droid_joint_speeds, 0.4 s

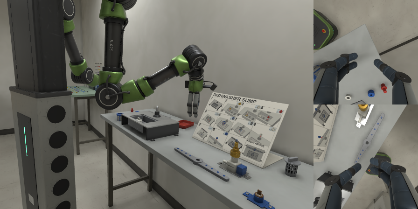R joints 52 -11 133 38 -102 127, 319 -420 222, 0 0 -100, -96 -26 0, 20, tips 0 -19 146, 12 18 147, -12 18 147. L joints 24 22 68 -13 -52 -160, 612 480 80, 1 0 -100, 77 64 0, 38, tips 0 28 146, 12 -27 147, -12 -27 146. Torso joints 777. Base. Camera -431 -795 413, 78 60 -19, 61 -79 4

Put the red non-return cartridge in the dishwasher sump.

[-0.02, 0.01, -0.02, -0.01, 0.01, 0.01, 0.84, 0.000, 0.000, 0.000, 0.000, 0.000, 0.000, 0.000, 0.000, 0.000, -0.01, 0.02, -0.04, -0.01, 0.01, 0.01, 0.70, 0.000, 0.000, 0.000, 0.000, 0.000, 0.000, 0.000, 0.000, 0.000, 0.000, 0.129, -0.042, 0.000]
